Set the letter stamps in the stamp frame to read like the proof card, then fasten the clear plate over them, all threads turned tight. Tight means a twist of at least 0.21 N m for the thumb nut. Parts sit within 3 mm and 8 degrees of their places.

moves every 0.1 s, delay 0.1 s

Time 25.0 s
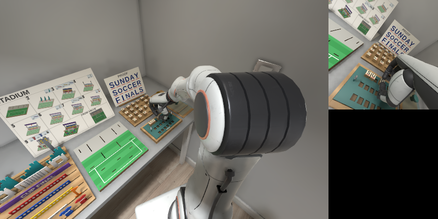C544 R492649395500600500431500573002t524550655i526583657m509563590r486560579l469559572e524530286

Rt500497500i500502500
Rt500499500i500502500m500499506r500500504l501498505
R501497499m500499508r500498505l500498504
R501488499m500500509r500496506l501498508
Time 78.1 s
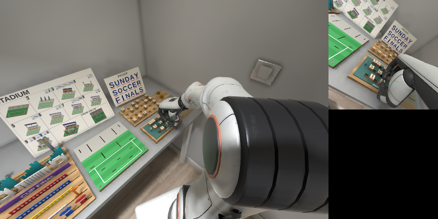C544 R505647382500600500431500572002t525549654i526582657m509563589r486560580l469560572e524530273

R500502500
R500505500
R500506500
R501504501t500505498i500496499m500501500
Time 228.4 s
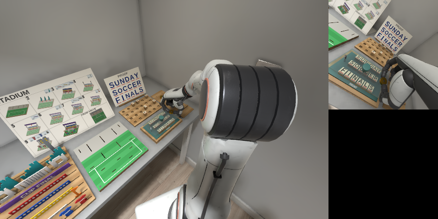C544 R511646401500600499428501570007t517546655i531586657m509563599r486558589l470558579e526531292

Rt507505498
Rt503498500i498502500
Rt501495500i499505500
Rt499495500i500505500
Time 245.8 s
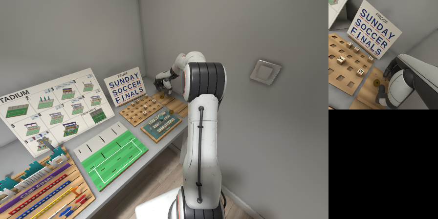C544 R498648449499600500428499570016t524540655i524594656m508562606r486557594l470556584e525549332

hold
hold
R497507497
R495515495500500499500
R496520495
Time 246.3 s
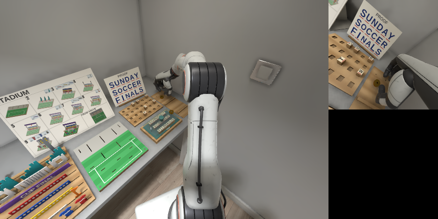C544 R497650449499600500428500570016t524540655i524594656m508562606r486557594l470556584e525550332

R498518497
R500512498
R500506498
R500501499
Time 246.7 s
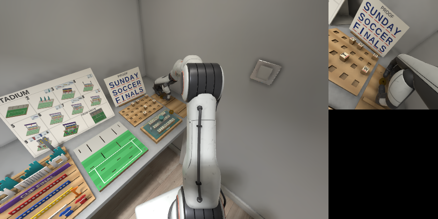C544 R496657448500600500428500570016t524540655i524594656m508562606r486557594l470556584e524551333

hold
Rt500502500i500497500
Rt500505500i500495500
hold
Ri501495500
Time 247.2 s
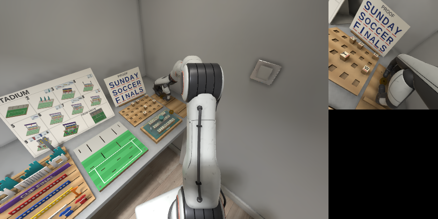C544 R496657448500600500428500570012t524543655i524591657m508562605r486557594l470556584e524551334

Rt500498500i501495500
Rt500498499i500498499m500500499
Rt500502498i500498498m500500497r500501497l500500498
Rt501506498i500497498m501500495r500500496l501500496
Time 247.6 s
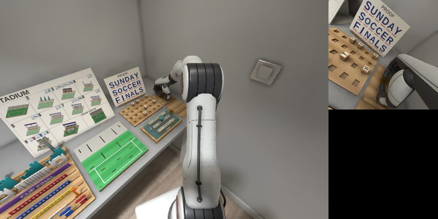C544 R496657448500600500428500570011t524542655i525588656m508562605r486557594l470556584e524551334

Rm500500495r500500496l501501496
Rt501506499i501495499m500500495r500500496l501501496
R500497499m500500496r499500496l501501497
R500495499i501494498m500500496r499500496l500501497
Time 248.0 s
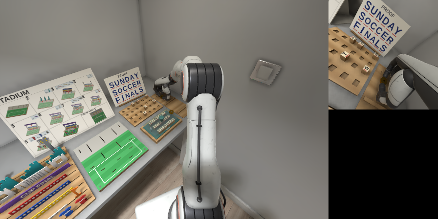C544 R496657448500600500428500570008t525545654i525588656m509562598r486557588l470557579e524551333

R500492500t500505498m500500496r500501496l500501497
R501485500m500500496r500501496l500501497
R500476498t500506498m500500496r500501496l500501497
R499465489i501494498m500501496l500501497
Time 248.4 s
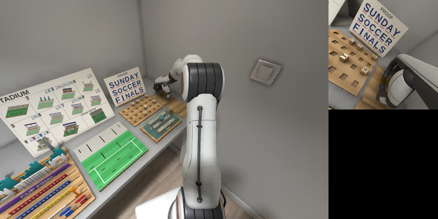C544 R496652448500600500428500570008t524545654i525588657m509562593r486558583l470558575e524549331

R497459479r500502498l500501498
R495463466
R493474456m500501499r499502498
R492484450
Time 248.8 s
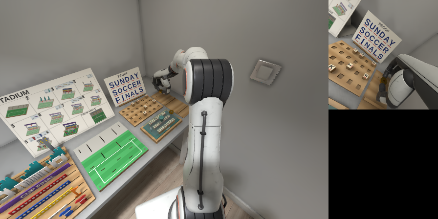C544 R494637437500600501428499570009t524545654i525587657m509563590r486560581l469559573e524539316

R492490448
R492495446
R492498446
R492500446
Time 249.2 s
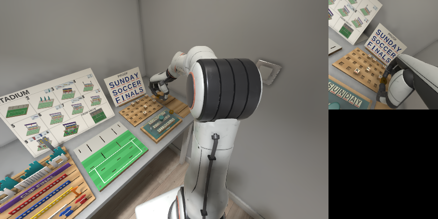C544 R491633415500600502429499570009t524545654i525587657m509564589r485560580l469559572e523532296

R492501446
R492502446
R492503447
R492506447
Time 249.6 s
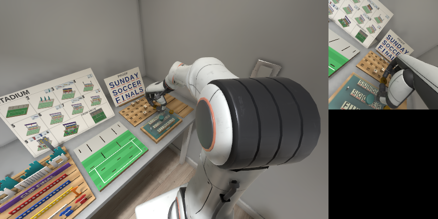C544 R487634392500600502429499570009t524545654i525587657m509564589r485560580l469559572e525530274

R493510451
R495514465
R497515480
R499511492
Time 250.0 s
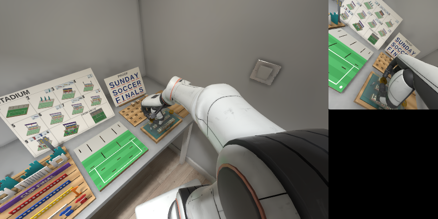C544 R485638376500600502429499570009t524545654i525587657m509564589r485560580l469559572e527531262

hold
hold
hold
hold
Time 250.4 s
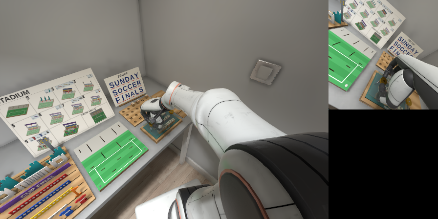C544 R484640374500600500428500570009t524545654i525587657m509564589r485560580l469559572e527531262

hold
R500500500
hold
R501500500
R501500500
hold
R500500500
R499501499
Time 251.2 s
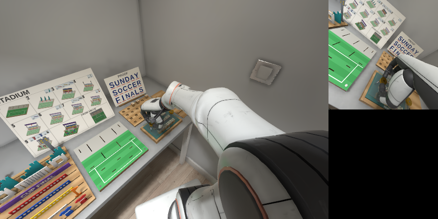C544 R484641374500600500428500570009t524545654i525587657m509564589r485560580l469559572e527531263

R498502497
R497503496
R498502497
R499502498
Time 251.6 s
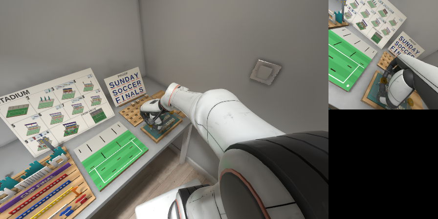C544 R483642372500600500428500570009t524545654i525587657m509564589r485560580l469559572e527531262

R500503499
R500504500
R500505500
R500505499t501505499i501493497r500501499
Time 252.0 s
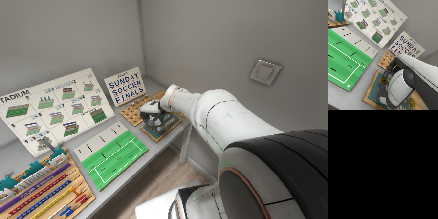C544 R483644372500600500428500570009t524545654i525587657m509564589r485560580l469559572e527531263

R501505499
R501504500
hold
hold
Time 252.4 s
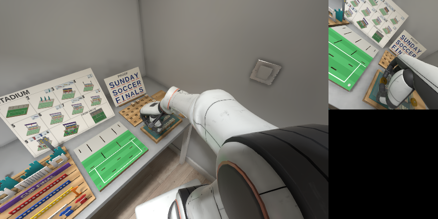C544 R483645372500600500428500570009t525545655i525587656m509564589r486561580l469559572e527531264

Ri501495498m500500501r500500501
Rt500499499i500501499m500500502r500499502l500499502
Rt500495500i500505500m500499503r500499503l500499503
Rt496496500i503504500m500499504r500499503l501499503
R500500500t490499500i510501500m500500504r500500503l501500503
Rt485504500i514496500m500500503r500500502l501500502
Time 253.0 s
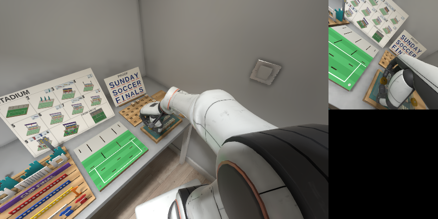C544 R483646372500600500428500570015t520541655i530591656m509563594r486559584l469558576e527531264

Rt486507500i513493500m500500502r500500502
Rt492507500i506493500m500500502l500500501
Rt500508500i500493499r500499501l500500501
Rt505508499i495492498r500499501l501500501
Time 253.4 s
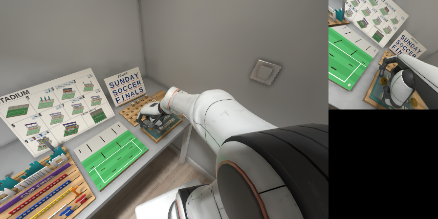C544 R483646372500600500428500570002t507549655i541583656m509563596r486559586l469558578e527531264

Rt506508499i495493498m500500501r500500501
Rt506505499r500500501l501500501
Rt507503498i496496498m500500501
Rt508503498i495497498r500500501
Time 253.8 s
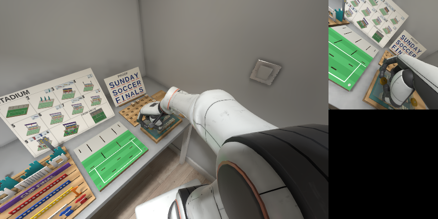C544 R483645372500600500428500570000t510550656i538581657m509563597r486559587l470558579e527531264

Rt509503497i494498497m500500501
Rt510503497i493497497
Rt511504497i494497497l500500501
Rt510505498i494496498
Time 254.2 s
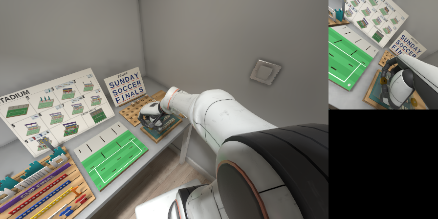C544 R483646372500600500428500570006t516546655i532585657m509563598r486559587l470558579e527531264

Rt509506498i495495498
hold
Rt503498499i498502499
Rt502496499i500505499
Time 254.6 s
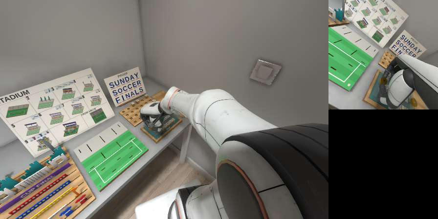C544 R483646372500600500428500570010t523544656i525587657m509563598r486559588l469558580e527531264

Rt499496499i502504499
Rt493499500i507502500
Rt487503500i513497500
Rt485507500i514494500
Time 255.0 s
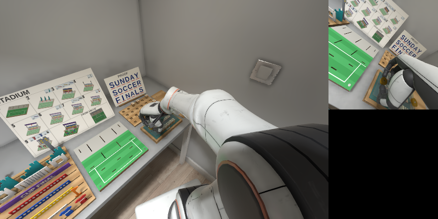C544 R483646372500600500428500570014t517542655i533590656m509563598r486559588l469558580e527531264

Rt490507500i509493500
Rt497507500i502493500
Rt504508499i497492499
Rt506508498i495492498
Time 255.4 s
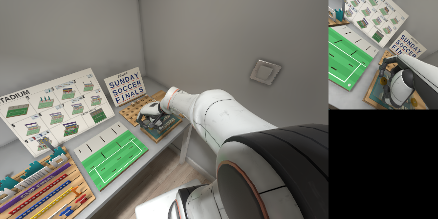C544 R483646372500600500428500570002t508549655i541582656m509563598r486559588l469558580e527531264

Rt506505499i496495498
Rt506504499i496496498
Rt507503498i495497497
Rt509503498i494497497
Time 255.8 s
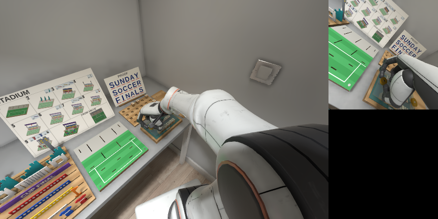C544 R483645372500600500428500570001t510550655i538582657m509563598r486559588l469558580e527531264

Rt510503497i493498497
Rt510504497i493497497
Rt510505497i493496497
Rt510506497i495495497
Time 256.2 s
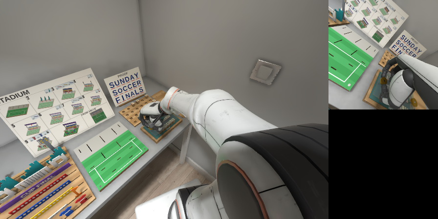C544 R483646372500600500428500570008t518545655i529586657m509563598r486559588l469558580e527531264

Ri497494498
Rt504499500i498501500
Rt502496500i499504500
Rt500496500i500504500
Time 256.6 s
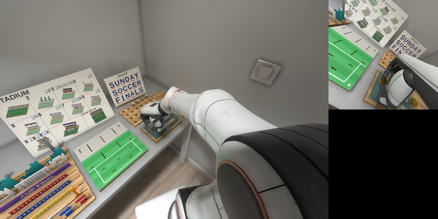C544 R483646372500600500428500570012t524543655i525589657m509563598r486559588l469558580e527531264

Rt496498500i505502500
Rt489501500i511499500
Rt485505500i514495500
Rt486507500i511494500
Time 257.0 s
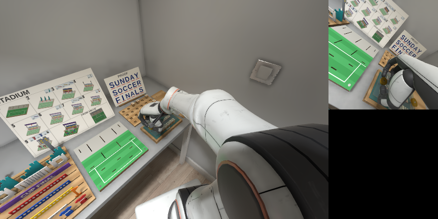C544 R483646372500600500428500570012t513542655i536589657m509563598r486559588l469558580e527531264

Rt494508499i505493499
Rt501508499i499493498
Rt506509498i495492497
Rt507506499
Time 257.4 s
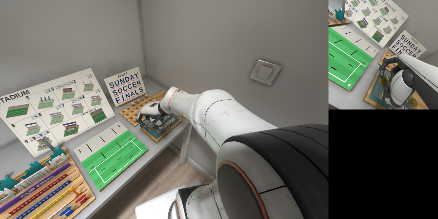C544 R483646372500600500428500570000t508551655i540581656m509563598r486559588l469558580e527531264

Rt506504499
R500500500t507503498i496496498
Rt508503498i495497498
Rt509503498i493497498
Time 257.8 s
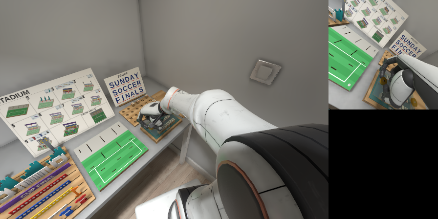C544 R483646372500600500428500570002t511549655i537582656m509563598r486559588l469558580e527531264

Rt510503498i493497498
Rt511504497i493497497
Rt511505497i494496497
Rt510507497i496495497
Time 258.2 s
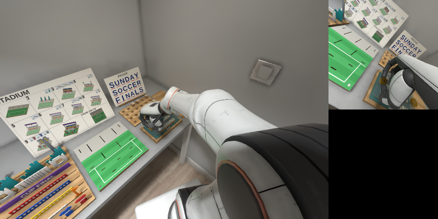C544 R483646372500600500428500570009t520545655i528587656m509563598r486559588l469558580e527531264

Rt505500500i497500500
Rt502498500i499503500
Rt501496500i500504500
Rt498497500i503503500
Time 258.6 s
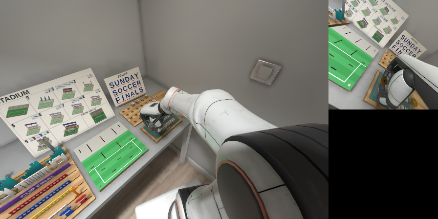C544 R483646372500600500428500570013t524542655i525590656m509563598r486559588l469558580e527531264

Rt491499500i508500500
Rt486504500i513496500
Rt485507500i513494500
Rt491508500i507494500
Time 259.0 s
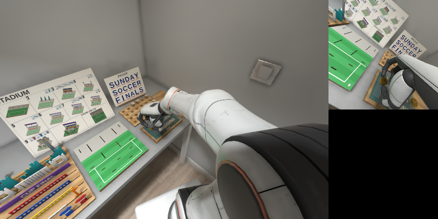C544 R483646372500600500428500570009t510544655i539587657m509563598r486559588l469558580e527531264

Rt499507499i501493499
Rt504508498i496492498
Rt506508498i495492498
Rt506505499i496495498
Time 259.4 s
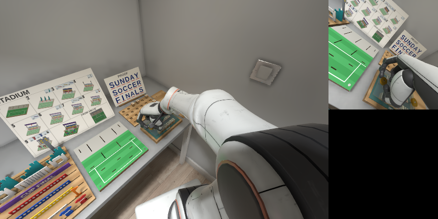C544 R483646372500600500428500570000t509551655i539581656m509563598r486559588l469558580e527531264

Rt507504499i496496498
Rt508503498i495497497
Rt509503498i494497497
Rt510503497i493497497
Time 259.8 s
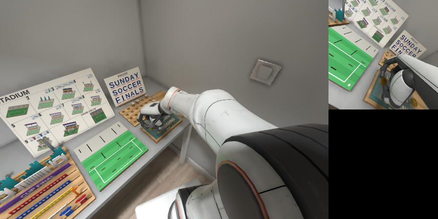C544 R483646372500600500428500570004t512548656i536583657m509563598r486559588l469558580e527531264

Rt511504497i494497497
Rt511505497i494496497
Rt510506497i495495497
hold
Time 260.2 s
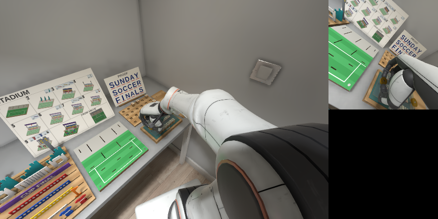C544 R483646372500600500428500570009t522544655i527587657m509563598r486559588l469558580e527531264

Rt503499500i498501500
Rt501496500i499504500
Rt500496500i501504500
Rt494498500i506502500
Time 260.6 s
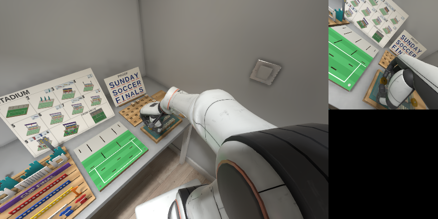C544 R483646372500600500428500570014t524541655i525590656m509563598r486559588l469558580e527531264

Rt488502500i512498500
Rt484506500i514494500
Rt488508499i510493499
Rt496507499i504494499
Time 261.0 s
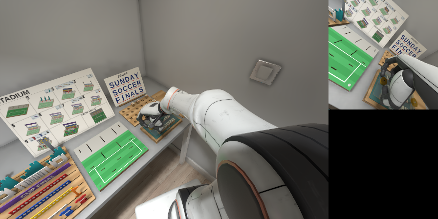C544 R483646372500600500428500570007t508546655i541586656m509563598r486559588l469558580e527531264

Rt503508499i498493499
Rt506508499i495492498
Rt506506499
Rt506504499i496496498
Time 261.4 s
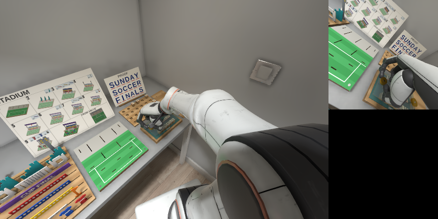C544 R483646372500600500428500570000t509551655i540581656m509563598r486559588l469558580e527531264

Rt507503498i495497498
Rt508503498i494497498
Rt510503498i494497497
Rt511504498i494497497
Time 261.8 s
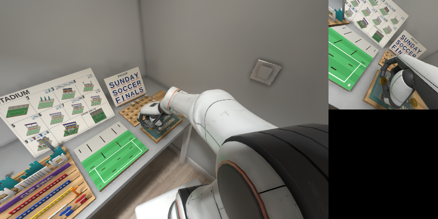C544 R483646372500600500428500570005t513547656i535584657m509563598r486559588l469558580e527531264

Rt511504497i493496497
Rt510506497i494495497
Rt509507497i496494497
Rt504500500i497501500
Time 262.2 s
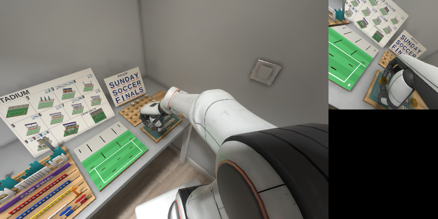C544 R483646372500600500428500570009t522544656i526587657m509563598r486559588l469558580e527531264

Rt502497500i499503500
Rt501496500i500504500
Rt497497499i504503499
Rt490500500i509500500
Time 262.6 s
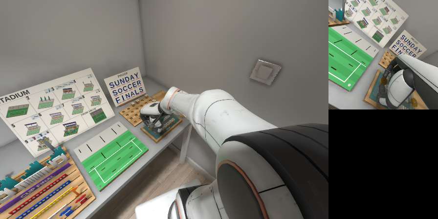C544 R483646372500600500428500570015t524540655i526591656m509563598r486559588l469558580e527531264

Rt485505500i514496500
Rt486508500i513493500
Rt493508499i507493499
Rt500507499i499493499
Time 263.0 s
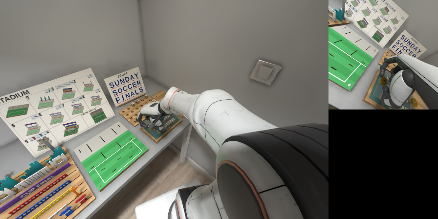C544 R483646372500600500428500570005t507548655i542584656m509563598r486559588l469558580e527531264

Rt505508498i495492498
Rt506507499i495493498
Rt506505499i496495498
Rt507504499i496496498
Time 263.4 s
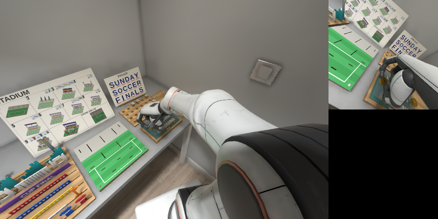C544 R483646372500600500428500570000t509551655i539581656m509563598r486559588l469558580e527531264

Rt508503498i495497498
Rt509503498i494497498
Rt510503497i493497497
Rt511504497i493497497
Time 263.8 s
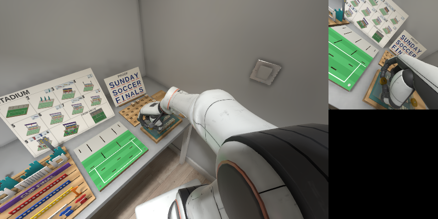C544 R483646372500600500428500570006t514547656i533585657m509563598r486559588l469558580e527531264

Rt511505497i494496497
Rt510506497i496495497
hold
Rt503498500i498502500
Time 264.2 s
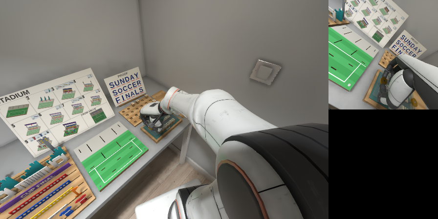C544 R483646372500600500428500570009t524544655i526587656m509563598r486559588l469558580e527531264

Rt501496500i499505500
Rt499496500i501504500
Rt493499500i507501500
Rt487503500i513497500
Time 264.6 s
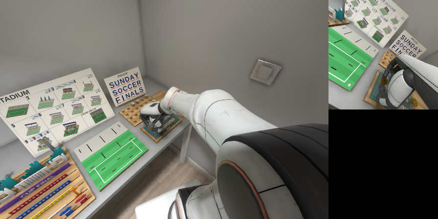C544 R483646372500600500428500570015t522540655i528591657m509563598r486559588l469558580e527531264

Rt484507500i514494500
Rt489507500i509493500
Rt497507499i502493499
Rt504508499i497492498
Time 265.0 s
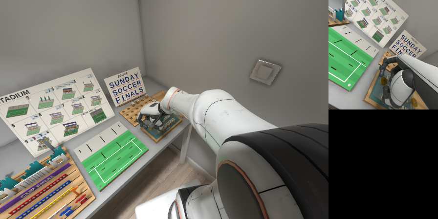C544 R483646372500600500428500570003t507548655i542583656m509563598r486559588l469558580e527531264

Rt507508498i495492497
Rt507505499i496495498
Ri495496498
Rt507503499i495497498
